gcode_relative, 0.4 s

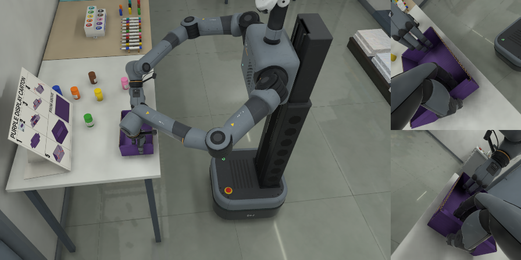R 613 8 840, 2 8 -100, -2 100 8, 24, tips 17 26 123, 25 67 124, 6 67 124, -13 40 66. L 607 222 834, 1 31 -95, 1 95 31, 5, tips 16 -37 123, 25 -59 122, 6 -58 121, -14 -46 60. Base. Camera 453 1104 1989, -6 -65 -76, -100 7 2

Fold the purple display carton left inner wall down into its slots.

T1 G91 G1 X0.4 Y-0.4 Z-0.3 A0.0 B0.0 C0.0 S24.4
T1 M100 (ring) 0.0 0.7 -1.0
T2 G91 G1 X1.0 Y1.6 Z0.3 A-15.9 B-0.2 C-0.1 S0.0
T2 M100 (thumb) -0.2 -1.9 -1.3
T2 M100 (index) 0.7 -1.3 0.4
T2 M100 (middle) 0.0 -2.2 1.1
T2 M100 (ring) -0.1 -1.3 0.8
M100 (base) 0.0 0.0 0.1
